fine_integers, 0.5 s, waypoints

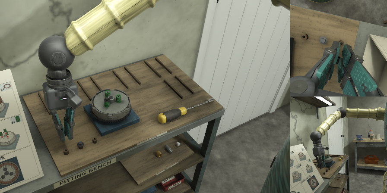R 695 153 80, -17 12 -98, 24 97 7, 9. Base. Camera 105 406 747, 56 -52 -65, -64 -77 6
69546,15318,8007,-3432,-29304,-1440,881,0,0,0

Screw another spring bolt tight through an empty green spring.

70638,11925,10530,8861,-29253,-2398,0,-5,1,1
